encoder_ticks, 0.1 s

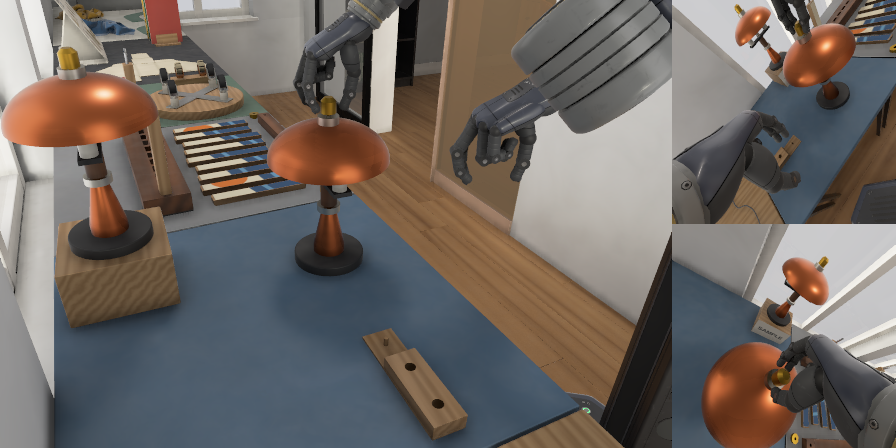R joints 18 72 -87 85 44 -64 52, 550 27 1080, 0 3 -100, 93 36 1, 32, tips 15 24 124, 24 71 126, 6 71 125, -10 41 64, -22 40 57. L joints 46 66 -133 138 9 -100 115, 295 141 1033, 0 0 -100, -98 -20 -1, 55, tips 15 -12 124, 24 -82 126, 6 -82 126, -10 -40 66, -22 -39 59. Torso joints 751. Base. Camera 379 851 1348, 16 -85 -51, -98 -19 0
2251,2864,1053,3015,2544,1315,2640,32,15,24,124,24,71,126,6,71,125,-10,41,64,-22,40,57,2566,2795,536,3613,2145,909,3358,55,15,-12,124,24,-82,126,6,-82,126,-10,-40,66,-22,-39,59,751,0,0,2048

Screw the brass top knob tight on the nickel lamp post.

2294,2893,1039,2977,2750,1443,2309,33,15,23,124,24,71,126,6,72,125,-10,41,66,-22,40,57,2566,2796,539,3614,2148,907,3357,56,15,-11,124,24,-82,126,6,-82,126,-10,-40,65,-22,-39,60,749,0,0,2048
